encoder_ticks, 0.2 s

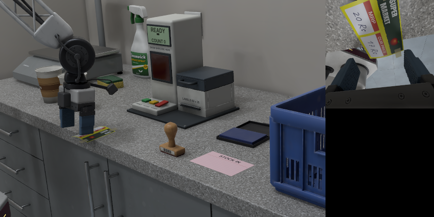R joints -11 -17 26 130 -6 47 -29, 440 64 34, -10 -10 -99, 70 -71 0, 84. Camera 792 -1208 463, -9 95 -29, 99 7 -7
1926,1853,2347,3529,1975,2587,1714,84

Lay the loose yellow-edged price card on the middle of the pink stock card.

1941,1860,2355,3531,1965,2566,1668,81
